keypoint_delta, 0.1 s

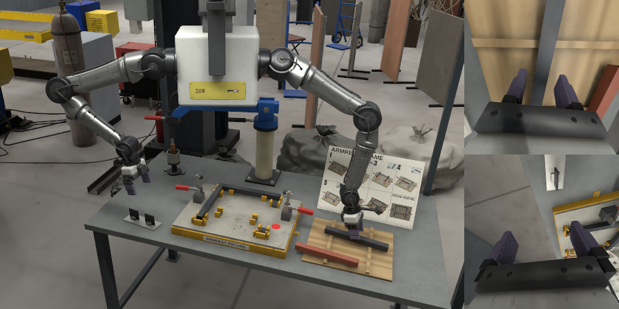R -375 919 1484, 19 98 -9, 41 0 91, 94. L 515 1093 1407, 26 95 -14, -48 0 -88, 51. Base. Camera 1157, 0 46 89, 100 0 0

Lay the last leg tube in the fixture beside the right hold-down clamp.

R500500500 L500517500494503504494503504
